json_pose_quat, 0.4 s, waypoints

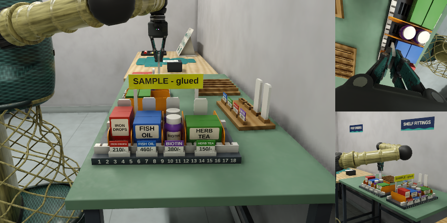R 621 -244 203, 1 -1 -100, -94 33 -1, 8. Base. Camera 223 -1395 384, 33 88 -33, 93 -36 -1
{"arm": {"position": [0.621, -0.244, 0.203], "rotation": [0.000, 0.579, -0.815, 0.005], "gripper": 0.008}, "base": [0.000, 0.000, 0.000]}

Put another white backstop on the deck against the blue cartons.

{"arm": {"position": [0.620, -0.241, 0.158], "rotation": [0.002, 0.578, -0.816, 0.000], "gripper": 0.000}}
